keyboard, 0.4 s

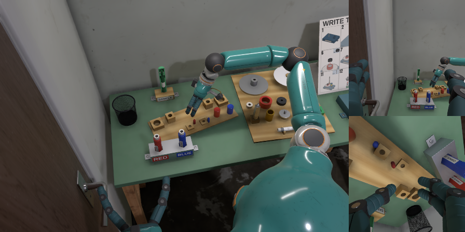R 21 949 826, -35 93 -12, -36 -25 -90, 37, tips 0 -27 145, 12 27 147, -12 26 147. L -129 640 320, -18 -11 98, 98 3 19, 126, tips 0 75 145, 12 -74 147, -12 -74 147. Base. Camera 1068, -5 77 64, 100 6 0

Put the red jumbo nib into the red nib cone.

R> d4 f41 w12 i1 q6 j4
